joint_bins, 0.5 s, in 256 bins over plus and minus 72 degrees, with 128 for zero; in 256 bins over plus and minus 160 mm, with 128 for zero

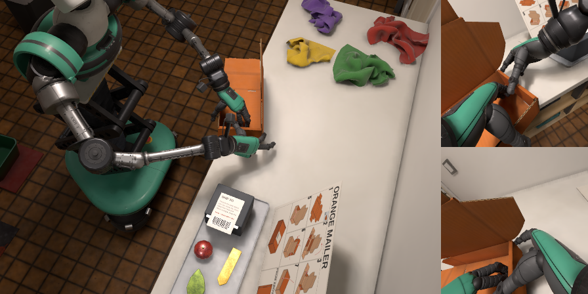R joints 69 38 -69 75 98 -35 42, 640 -46 863, -13 84 -53, 98 2 -22, 96, tips 26 -26 117, 19 92 128, 4 132 119, -10 35 109, -18 34 83. L joints 48 17 -46 98 27 -76 50, 551 -30 838, -7 -30 -95, -99 11 3, 96, tips 16 9 123, 21 -107 124, 4 -106 125, -13 -107 122, -28 -104 102. Torso joints 214. Base. Camera 818 -864 2073, -18 51 -84, 94 34 0

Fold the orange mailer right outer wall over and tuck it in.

128 128 128 128 128 128 128 255 128 128 128 133 135 126 128 128 128 128 128 128 128 128 128 128 128 128 128 128 128 128 255 127 128 128 128 128 128 128 128 128 128 128 128 128 128 128 128 128 128 128
